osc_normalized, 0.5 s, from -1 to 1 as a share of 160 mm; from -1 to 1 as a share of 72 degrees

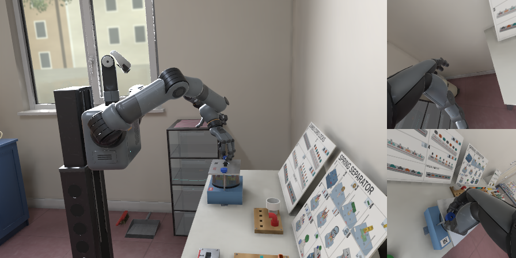R 529 36 150, 1 -2 -100, 55 -84 2, 19, tips 17 28 123, 25 63 125, 6 64 124, -13 41 58. L 462 386 213, 0 0 -100, -91 -40 -1, 96, tips 17 32 109, 31 -126 110, 6 -127 111, -20 -126 107. Base. Camera 479 -1294 573, -7 97 -22, 100 6 -5

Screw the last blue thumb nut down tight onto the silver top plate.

[-0.002, -0.008, -0.002, 0.002, -0.001, -0.784, 0.91, 0.000, 0.000, 0.000, 0.000, 0.000, 0.000, 0.000, 0.000, 0.000, -0.001, 0.010, -0.008, 0.000, 0.000, 0.000, 0.000, 0.000, 0.000, -1.00, 0.000, 0.000, 0.000, 0.000, 0.000, 0.000, 0.000, 0.000, 0.000, 0.000, 0.000, 0.000, 0.000, 0.000, 0.000]
